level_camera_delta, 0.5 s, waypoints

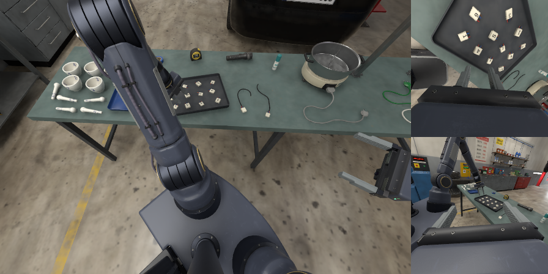R 384 401 160, -83 7 55, 53 -19 83, 110. L -115 602 539, 36 91 20, 59 -39 70, 41. Camera 716, 0 88 47, 100 0 0

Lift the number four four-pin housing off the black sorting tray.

R500500500500500500500 L524540521486549548500
